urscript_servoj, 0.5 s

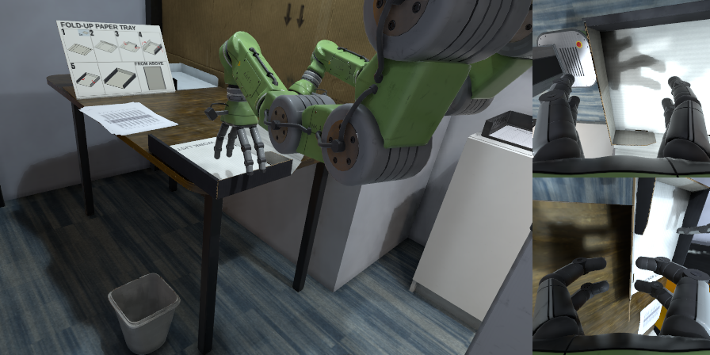R joints 17 34 42 19 82 -131 -54, 630 -221 838, 0 58 -82, 0 82 58, 36, tips 19 -26 131, 18 26 130, -18 26 131, -18 -26 130. L joints -18 13 53 41 70 -158 -99, 530 44 815, -14 3 -99, 98 -11 -14, 126, tips 19 74 147, 18 -74 147, -18 -74 147, -18 74 147. Torso joints 613. Base. Camera -82 590 1182, 61 -65 -44, -68 -72 12
servoj([0.2971, 0.5862, 0.7418, 0.3340, 1.4321, -2.2802, -0.9374]) # right
rq_move(183) # right
set_thumb([0.019, -0.026, 0.131]) # right
set_index([0.018, 0.026, 0.130]) # right
set_middle([-0.018, 0.026, 0.131]) # right
set_ring([-0.018, -0.026, 0.130]) # right
servoj([-0.3194, 0.2352, 0.9335, 0.7231, 1.2228, -2.7599, -1.7273]) # left
rq_move(0) # left
set_thumb([0.019, 0.074, 0.147]) # left
set_index([0.018, -0.074, 0.147]) # left
set_middle([-0.018, -0.074, 0.147]) # left
set_ring([-0.018, 0.074, 0.147]) # left
set_torso([0.613])
set_base([0.000, 0.000, 0.0000])

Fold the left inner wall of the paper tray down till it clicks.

servoj([0.2950, 0.6047, 0.7161, 0.3325, 1.4215, -2.2686, -0.9468]) # right
rq_move(182) # right
set_thumb([0.019, -0.025, 0.130]) # right
set_middle([-0.018, 0.026, 0.130]) # right
servoj([-0.3028, 0.3437, 0.6050, 0.8497, 1.0735, -2.5986, -2.0040]) # left
set_base([0.000, 0.000, 0.0002])
